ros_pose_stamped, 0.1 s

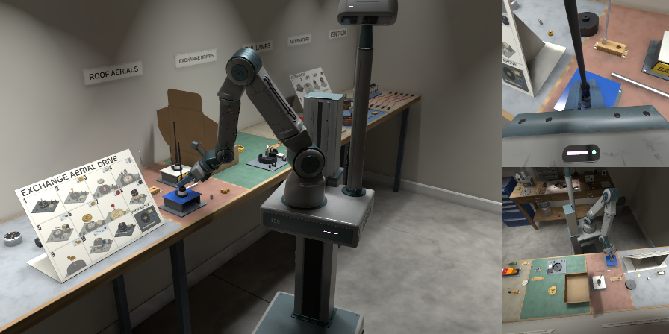R 143 -469 952, 21 -76 -61, -96 -27 1, 13. Base. Camera 1414 423 1637, -84 -39 -38, -42 91 -2
pose: {position: {x: 0.1432, y: -0.4689, z: 0.9524}, orientation: {x: 0.716, y: -0.540, z: 0.351, w: 0.268}}
gripper: {position: 0.0129}
base: {forward: 0.0000, left: 0.0000, turn_left: 0.000}

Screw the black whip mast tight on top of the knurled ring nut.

pose: {position: {x: 0.1428, y: -0.4688, z: 0.9533}, orientation: {x: 0.714, y: -0.542, z: 0.350, w: 0.271}}
gripper: {position: 0.0083}
